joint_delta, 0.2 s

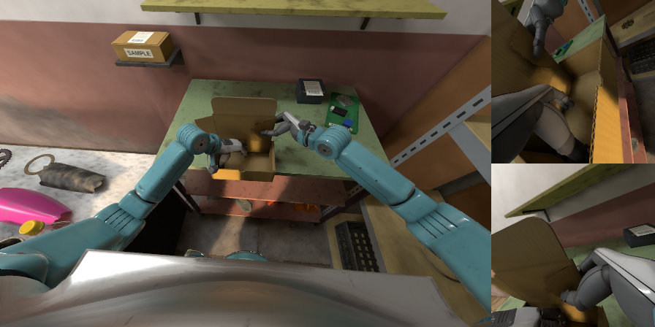R joints 42 34 -50 103 42 -32 78, 545 -28 937, 6 88 -47, 100 -7 0, 4, tips 15 28 124, 23 45 124, 5 48 124. L joints 29 17 -32 102 34 -73 -12, 486 74 815, 3 -1 -100, -67 74 -2, 93, tips 15 9 123, 21 -97 126, 4 -100 124. Torso joints 298. Base. Head 4 57. Camera 139 4 1340, 54 4 -84, 7 -100 0

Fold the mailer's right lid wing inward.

R502497500497500498499496t500505499i498498499m499498499 L491501499484502515490485t500493501i500500500m500501501 B500500500
